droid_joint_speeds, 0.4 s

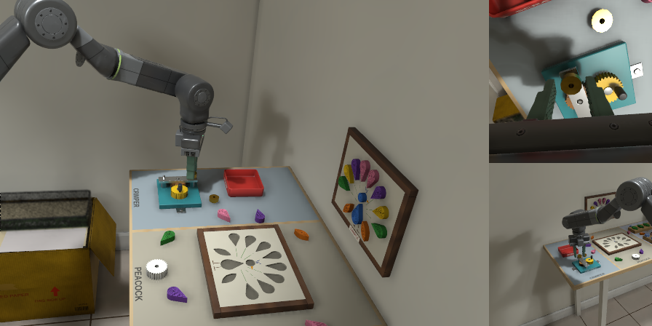R joints -38 61 50 0 69 -143, 632 362 62, 1 -1 -100, 1 -100 1, 37. Torso joints 410. Camera 771 -697 680, 0 88 -48, 99 5 10

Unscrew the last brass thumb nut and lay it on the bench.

[0.00, 0.00, -0.01, 0.00, 0.01, 1.05, 0.66, -0.001]
